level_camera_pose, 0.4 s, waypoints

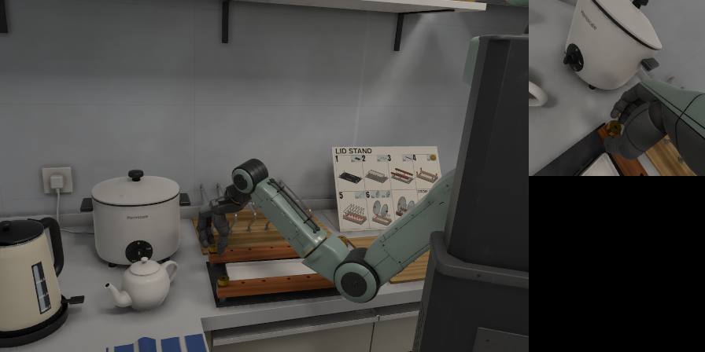R -111 548 1084, 1 100 0, -64 0 77, 36, tips 20 28 148, 30 84 150, 8 83 150, -13 48 80. Base. Camera 619, 1 30 95, 100 -5 0
R472637521501600500436500577036t500500500i500500500m500500500r500500500 B500500500

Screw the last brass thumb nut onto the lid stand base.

R472637521501600500403501524037m499499500
